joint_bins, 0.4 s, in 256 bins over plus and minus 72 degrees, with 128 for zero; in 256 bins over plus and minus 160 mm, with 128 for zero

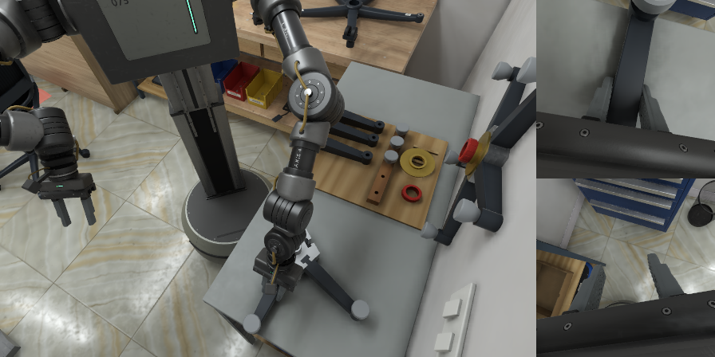R joints 101 29 -147 144 -70 -63 38, 413 -334 173, 55 -13 -82, -23 -97 0, 56. L joints 75 8 -118 50 -35 6 -84, 682 100 27, 27 -27 -93, -70 -72 0, 33. Torso joints 914. Camera 896 91 884, -54 9 -83, 25 97 -7

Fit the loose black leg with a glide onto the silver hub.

128 129 129 128 128 128 127 129 127 127 128 125 129 129 127 47 128
